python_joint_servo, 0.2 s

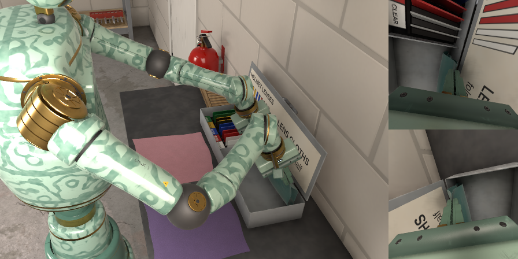R joints 53 27 -53 84 63 -95 -18, 598 -192 114, 45 -1 -89, -89 1 -45, 2. L joints 63 2 -66 63 60 -94 -7, 600 5 112, 43 -1 -90, 90 0 43, 2. Torso joints 415. Base. Camera 154 -893 861, 20 78 -59, 97 -24 0
right.servo_j([0.932, 0.475, -0.926, 1.467, 1.101, -1.662, -0.318])
right.gripper.move(0.002)
left.servo_j([1.104, 0.030, -1.147, 1.105, 1.055, -1.645, -0.126])
left.gripper.move(0.002)
torso.move(0.415)
base.move(0.000, 0.000, 0.000)

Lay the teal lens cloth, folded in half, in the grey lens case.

right.servo_j([0.917, 0.482, -0.926, 1.482, 1.152, -1.705, -0.298])
right.gripper.move(0.004)
left.servo_j([1.084, 0.031, -1.140, 1.119, 1.099, -1.695, -0.110])
left.gripper.move(0.000)
